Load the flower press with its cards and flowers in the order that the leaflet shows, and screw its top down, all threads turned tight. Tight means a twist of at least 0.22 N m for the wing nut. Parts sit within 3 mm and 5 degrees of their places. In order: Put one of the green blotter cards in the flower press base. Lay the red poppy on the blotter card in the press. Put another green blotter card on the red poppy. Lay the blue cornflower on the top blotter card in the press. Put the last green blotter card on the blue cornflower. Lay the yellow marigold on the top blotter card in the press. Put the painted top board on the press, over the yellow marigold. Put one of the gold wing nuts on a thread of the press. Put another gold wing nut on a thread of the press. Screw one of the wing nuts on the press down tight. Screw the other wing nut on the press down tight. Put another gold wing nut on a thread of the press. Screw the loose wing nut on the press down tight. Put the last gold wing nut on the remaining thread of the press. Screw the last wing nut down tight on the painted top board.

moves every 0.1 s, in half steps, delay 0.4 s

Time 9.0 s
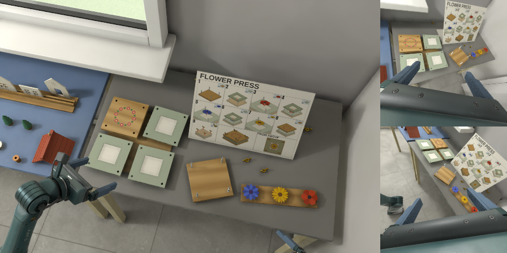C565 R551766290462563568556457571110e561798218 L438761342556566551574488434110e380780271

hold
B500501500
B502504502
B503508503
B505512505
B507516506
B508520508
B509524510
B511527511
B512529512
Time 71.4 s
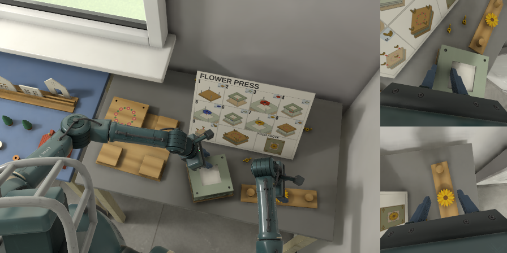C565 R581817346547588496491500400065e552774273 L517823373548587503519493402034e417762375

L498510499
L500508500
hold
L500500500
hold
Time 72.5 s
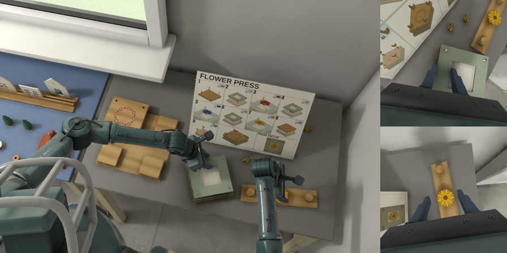C565 R581817346547588496491500400065e552774273 L517825374548587503519493402034e417764374

L500510500500500500512
hold
L500502500
hold
hold
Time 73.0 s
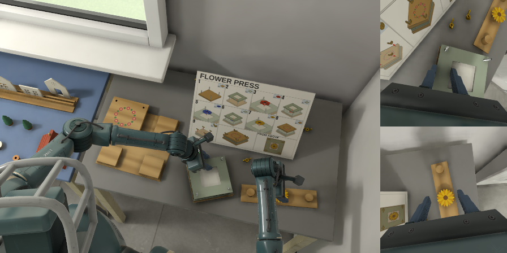C565 R581817346547588496491500400065e552774273 L517829374548588503519493402036e417765373

hold
R500506500 L500492500
R500516500 L500482500
R500530500 L497468503500498500500
R499540502 L489458507500496500500
R500542500 L471456518500490500500
R500540500 L451466529502486501468
R497534501 L430478541502478501500
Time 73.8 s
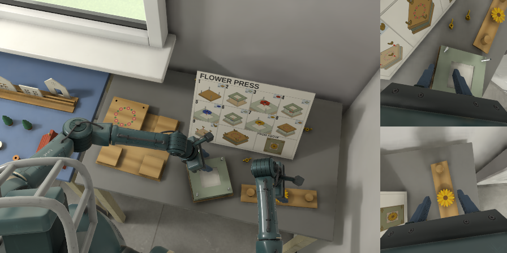C565 R581820346547588496491500400065e551775273 L517827374548588503519493402046e417764374

R498528499 L415492549501472503500
R500518500 L405498554499470502500
R500512500501500498489 L403500555502470501500
R500506500 L402500557502470501500
R500504500 L402502557501470503500
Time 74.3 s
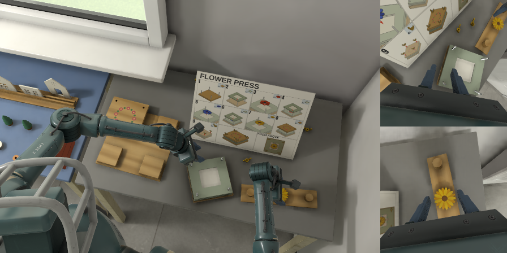C565 R581829347547588496491500400065e550778273 L507818379547588509530494405032e407760380

L402502557501470503500
L403502555502470501500e422488503
L403500555502468501500
L403498555502468501500
R500500500 L403500555501470503500
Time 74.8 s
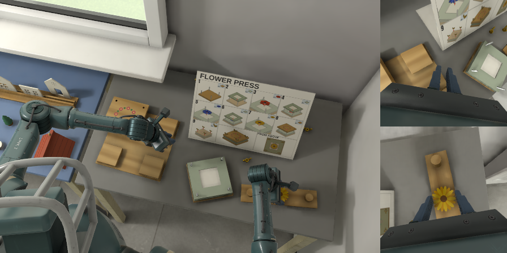C565 R581832346547588496491500400054e549779273 L481818394542588523555496417014e384759385

R500496500 L402500557501470503500
R500490500 L402500557502468501500
R500480500 L401500555502468501500
R500468500 L401500555501470503500
R500456500 L403500555501470503500
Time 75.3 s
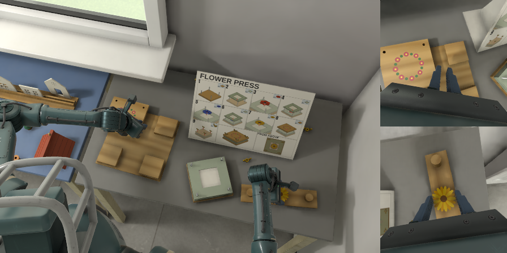C565 R581832347547588496491501400054e549779273 L455818408533587536577498436014e363757384

R500452500 L411500550502472501500
R500452500 L424500543502476501500
R500462500 L447500529502484501500
R500476500 L467500519502490501500
R500490500 L482500509
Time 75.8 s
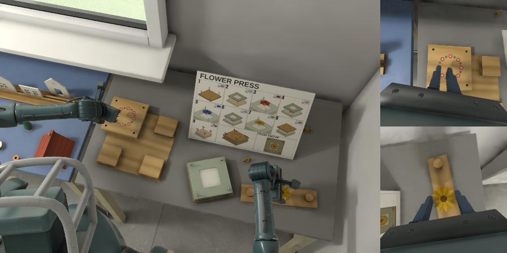C565 R581826347547588496491501400054e550777273 L428818422520587545592499460014e347754378

L495500503499498502500
R500500500
L502500501500500500500
L500500500
hold
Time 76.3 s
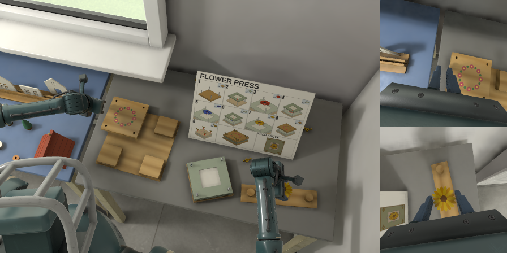C565 R581817347547588496491501400054e552774273 L415818429514587548596500473014e341753375

R500500500500498500500
R489500503500494500500
R473500506500488500500
R449500515497476501500
R428500521497466501500
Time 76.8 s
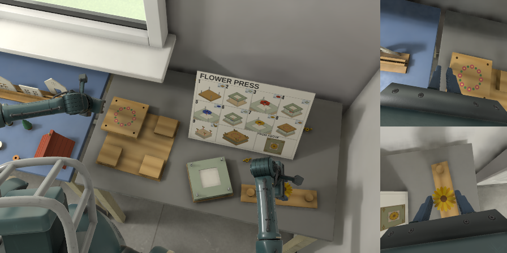C565 R581817347547588496491501400054e552774273 L415818429513587548596500473014e341753375

R408502526500458500500
R395502528500452500500
R390502530499448502500
R390502530499448502500
R390502528500450500500
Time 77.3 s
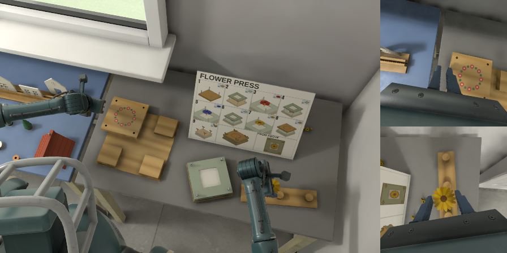C565 R568817350547588505511500401054e552775272 L415818429513587548596500473014e341753375

R390502528500450500500
R397504528499452502500
R406508525499458502500e480522523
R427516519501468503500
R450522512500478500500
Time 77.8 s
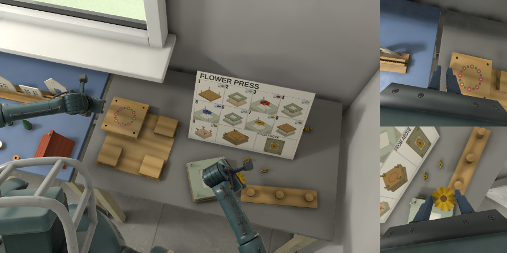C565 R536817358539588528559499419054e549779275 L415818429513587548596500473014e341753375

R477520505500488500500
R491516501
R500510500
hold
hold
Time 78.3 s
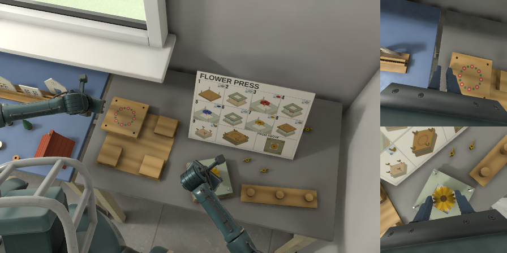C565 R519821362530588537578500437054e545783279 L415818429513587548596500473014e341753375

R500500500
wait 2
R500506500
R499512502
R499518502
R499520502
R499516502
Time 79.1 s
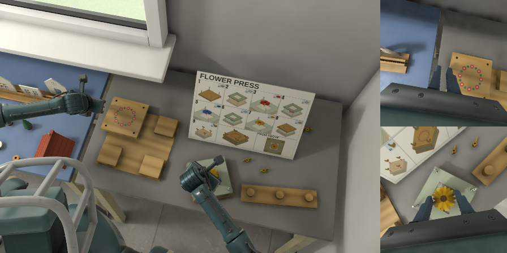C565 R519823362530588537578500437054e544784279 L415818429513587548596500473014e341753375

R499512502500500500506
hold
R500504500
hold
hold
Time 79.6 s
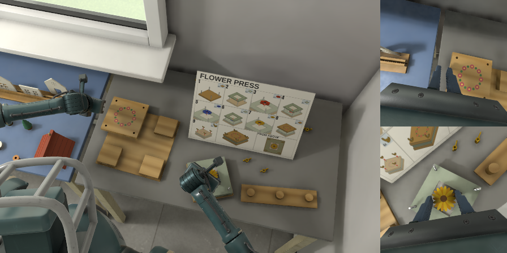C565 R519827362530588537578500437054e544785278 L415818429513587548596500473014e341753375

hold
R500492500
R500482500
R497470503
R488462511500498500460
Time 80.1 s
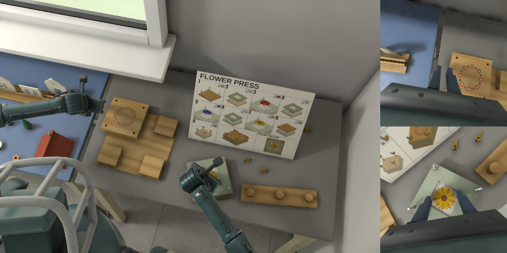C565 R519828362530588537578500437060e543785278 L415818429513587548596500473014e341753375

R473462527500494500460
R460468542500490500460
R444482558500488500466
R430492568502486501500
R422498574502484501500
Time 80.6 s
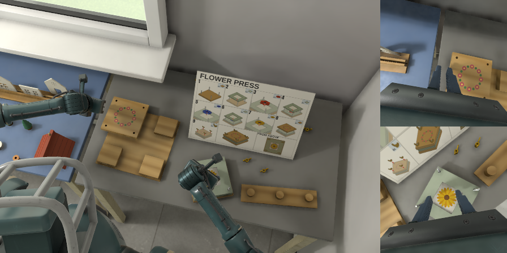C565 R516820365529588538579500439048e543784283 L415818429513587548596500473014e341753375

R423500577503484499500
R423502577503484499500
R423500577502484501500
R422500576502484501500
R422500576500484500500
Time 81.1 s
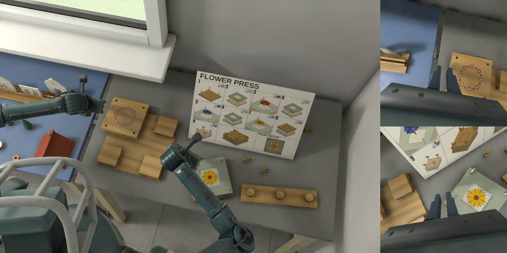C565 R498817382524588542586500450014e532785302 L415818429513587548596500473014e341753375

R423500577500484500500
R424500575502484501500
R430500568502484501500
R442500557502486501500
R460500542502490501500
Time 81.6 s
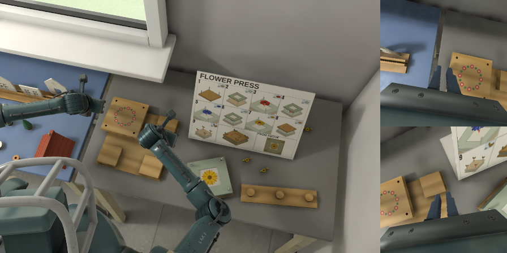C565 R477817402519587545593499463014e514781319 L415818429513587548596500473014e341753375

R475500526
R488500511502498501500
hold
R500500500
hold
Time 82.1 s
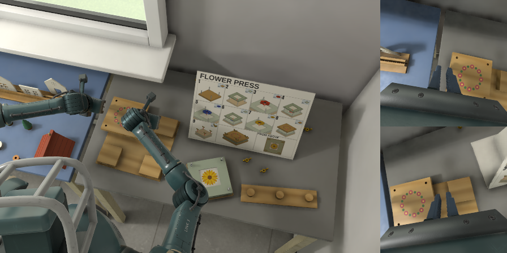C565 R463817415514587547596500472014e500775328 L415818429513587548596500473014e341753375

hold
R500500500e508488507
Re519468512
Re522456517
Re520452517
Re517450518
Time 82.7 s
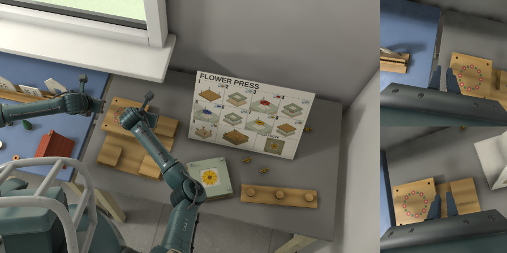C565 R462817416513587548596500473014e501775329 L415818429513587548596500473014e341753375

Re514448517
Re510446516
Re504454514
hold
hold
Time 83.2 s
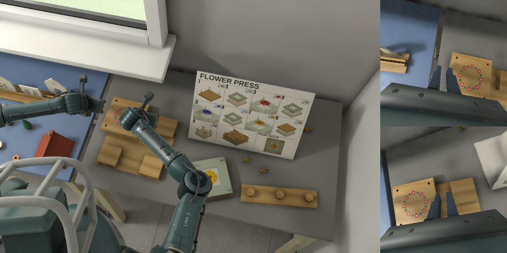C565 R462817416514586548596500473014e505765332 L415818429513587548596500473014e341753375

hold
R500508500 L500508500
R500516500 L500518500
R497528501 L501532498500498500500
R497536501 L499542497
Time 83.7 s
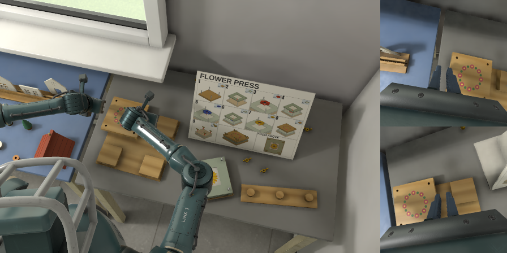C565 R462817416514587548596500473014e506756335 L415818429513587548596500473014e341753375

R497540501 L501546498e511510504
R497538501 L500542500e510508503
R497534501 L502534501e510514501
R496528501 L503528497
R493516502 L507516498
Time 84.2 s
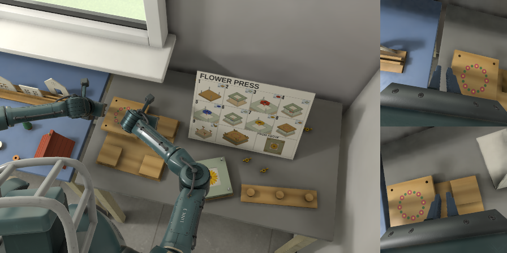C565 R462824416514587548596500473014e504759335 L415825429513587548597500474014e342755375

R491506503 L509508497
R489502503 L511502497500498500500
R488500505 L511500497
R489498503 L511496497
R487492502 L514490496
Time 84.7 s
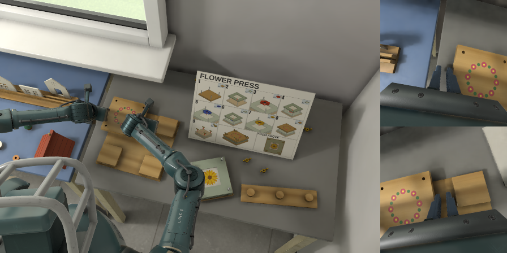C565 R460831417514587548596500473014e500763334 L416832428513587548597500474014e344758376

R485476502 L514476496
R485460502 L514460496
R485448502 L512448495
R485446502 L512446495
R485454502 L512454495
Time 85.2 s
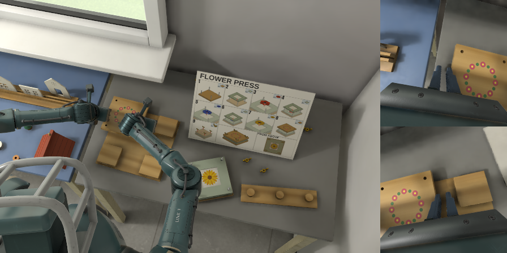C565 R460829417515587548596499472013e499762335 L417831428511587549597502476013e345758377

R487466502 L514468496
R487482500 L514482496
hold
hold
hold
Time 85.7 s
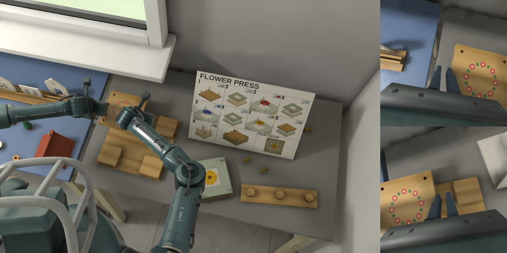C565 R460819417515587548596498472013e501758336 L417821428510587549597502476013e343754377

R490496493501500504500 L519496491499506497500
R497494482501504504500 L528496486499510497500
R508494467501510503500 L543494478499516496500
R519494454501516503500e542494488 L556494469499522496500
R528496438501522503500e552494483 L569496461499528496500
R536496427501526503500 L579496456499530496500
R539496422501528503500 L585496451499534497500
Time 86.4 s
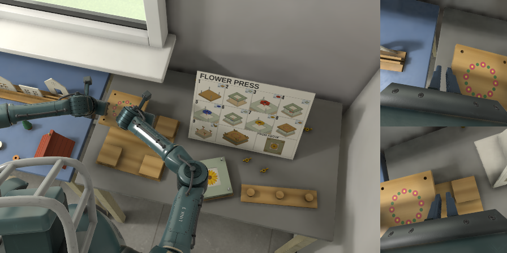C565 R461818415516587547595499470013e504757335 L418819428511587548596502474013e344754377

R539496422501528503500 L587496450499534497500
R539496422501528503500 L588496448499534496500
R539496424501528503500 L588496446499534496500
R539496424501530503500 L589496444499536497500
R538496426501530504500 L590496442499536497500e556498516
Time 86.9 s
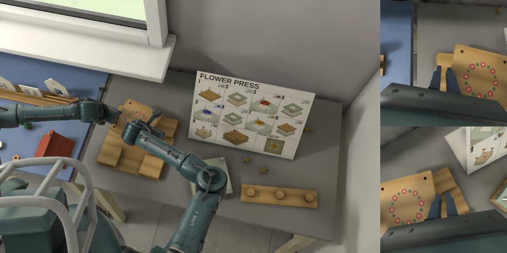C565 R473818397528586542585498447013e520757329 L435819419522587544587502451013e352756380

R537494428501530503500 L590498440497534495500
R537494430501530503500 L592496441497534495500
R536494432501530503500 L591498438497534497500
R538496432503530503500 L591496437499534497500
R538496432504530501500 L590496434499536497500
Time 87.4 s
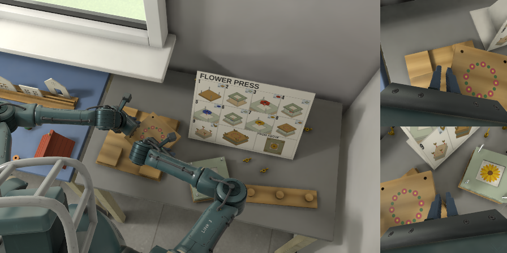C565 R485818378537587534570499428013e530759322 L453819409532587537572502431013e363756383

R538494434502530501500e533488468 L590496434497536497500
R536494438502530501500e535466475 L590498434497534497500
R538494441504530501500e533458477 L588498433497534497500
R534498446504528501500e528464477 L581500435497532497500
R529500455504524501500e524472478 L571502441497528497500
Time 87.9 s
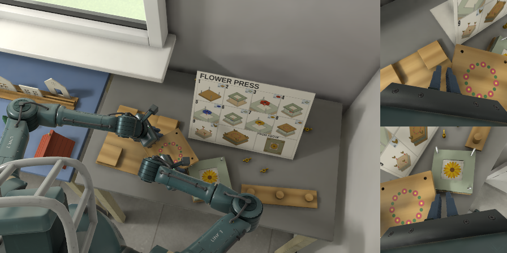C565 R497817359545587523547499412013e539761312 L475819397541587526550502413013e379757385

R523502467502518501500e516484482 L555504450499522497500
R515502480502512501500 L542504461498516499500
R506502494504506501500 L524504472496510499500
R503502503 L510504480
L505502485
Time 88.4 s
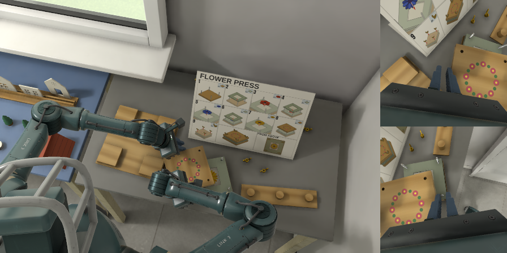C565 R507818342549587511523499403013e547754306 L496819385547587514526502403013e396758384

L505500485
R500496508
hold
hold
R510498509 L514500488
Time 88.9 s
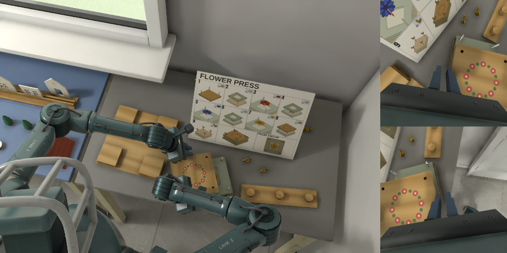C565 R509819338549587507517499401013e549753303 L501821381548587511520502402013e401759382

R522498511 L527500488
R536500513 L539500489499502497500
R544500514 L547500490
R546500513506500500500 L551500491501502498500
R542500513 L549500490
R532502512 L537502491
R520504510504498501500 L524504489
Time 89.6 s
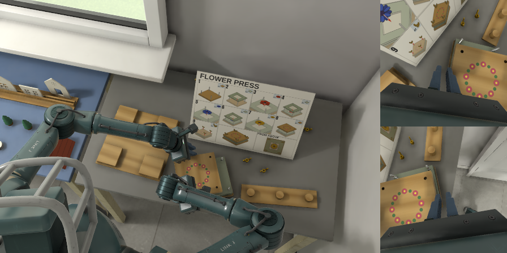C565 R515820339549587507517499401013e552752299 L506821382548587512520502402013e408759380

R509504511 L514504488
R503502509 L508504488
R501502509 L506504487
L506504487
R499500510 L504502487
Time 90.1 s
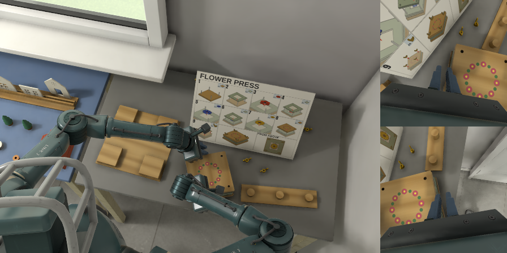C565 R523821340549587508517500401013e555751293 L515822383548587513520503402014e415760376

R497500510 L502500488
R495500509 L500500485
R496498507 L501500484
R498498506 L504500482
R501498504 L505500483
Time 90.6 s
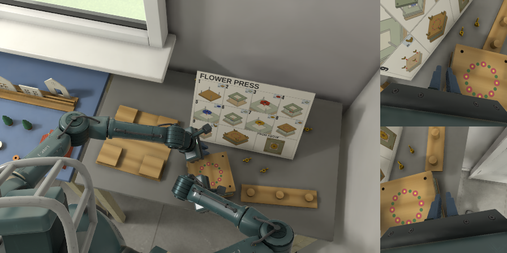C565 R524822340549587509517500401013e555751293 L515823383548587513520503402013e416760376

R502498507 L507502485
R501498511 L506502487
R499498510
R497500510 L504502487
R497502510 L502504486
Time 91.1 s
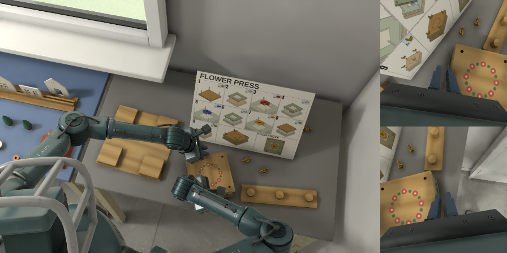C565 R524823340549587508517500401013e555751293 L515824383548587513520503402014e415761376

R498504508 L502506486
hold
hold
hold
R499500510 L504502487
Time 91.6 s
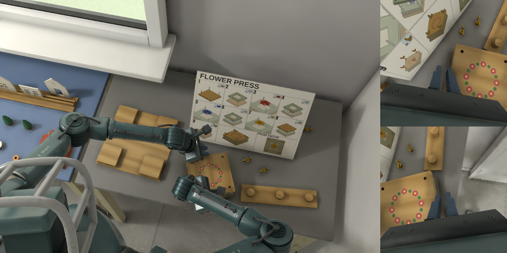C565 R524824340549587508517500401013e555752293 L515825383548587513520503402014e416761376

R500506508 L504508487
R498512508 L504514487
R498516508 L504518487
R498512508 L504514487
R500506508 L504510487
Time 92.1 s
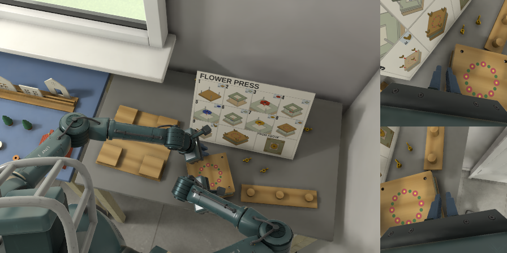C565 R523825340549587508517500401013e554752293 L515826383548587513520503402014e415761375

R500502506 L503504490
R499500504 L502502492
R501500498 L503500499
R500498492 L501498504
R501498490 L500498508
